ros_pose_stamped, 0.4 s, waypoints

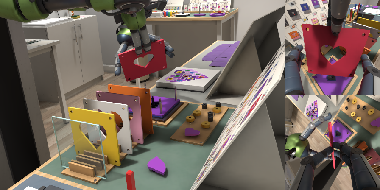R 421 89 230, -16 50 -85, 64 -61 -47, 0, tips 0 -7 144, 12 8 146, -12 7 146. L 408 126 177, 64 -53 -56, -73 -64 -23, 126, tips 0 82 141, 12 -80 143, -12 -81 143. Base. Camera 850 -637 414, -48 80 -36, 87 49 -8
right_pose: {position: {x: 0.4213, y: 0.0891, z: 0.2305}, orientation: {x: -0.896, y: -0.352, z: -0.018, w: 0.270}}
right_gripper: {position: 0.0000}
right_thumb: {thumb_x: 0.0000, thumb_y: -0.0073, thumb_z: 0.1435}
right_index: {index_x: 0.0115, index_y: 0.0075, index_z: 0.1457}
right_middle: {middle_x: -0.0115, middle_y: 0.0072, middle_z: 0.1455}
left_pose: {position: {x: 0.4079, y: 0.1255, z: 0.1768}, orientation: {x: 0.780, y: -0.415, z: 0.459, w: 0.094}}
left_gripper: {position: 0.1261}
left_thumb: {thumb_x: 0.0000, thumb_y: 0.0825, thumb_z: 0.1414}
left_index: {index_x: 0.0115, index_y: -0.0805, index_z: 0.1431}
left_middle: {middle_x: -0.0115, middle_y: -0.0806, middle_z: 0.1430}
base: {forward: 0.0000, left: 0.0000, turn_left: 0.000}

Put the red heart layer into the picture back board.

right_pose: {position: {x: 0.4219, y: 0.0891, z: 0.2297}, orientation: {x: -0.896, y: -0.352, z: -0.018, w: 0.270}}
right_thumb: {thumb_x: 0.0000, thumb_y: 0.0158, thumb_z: 0.1296}
right_index: {index_x: 0.0115, index_y: -0.0128, index_z: 0.1354}
right_middle: {middle_x: -0.0115, middle_y: -0.0135, middle_z: 0.1338}
left_pose: {position: {x: 0.4069, y: 0.1257, z: 0.1781}, orientation: {x: 0.780, y: -0.417, z: 0.456, w: 0.099}}
left_gripper: {position: 0.1138}
left_thumb: {thumb_x: 0.0000, thumb_y: 0.0685, thumb_z: 0.1450}
left_index: {index_x: 0.0115, index_y: -0.0675, index_z: 0.1470}
left_middle: {middle_x: -0.0115, middle_y: -0.0676, middle_z: 0.1470}
base: {forward: -0.0002, left: 0.0002, turn_left: 0.000}
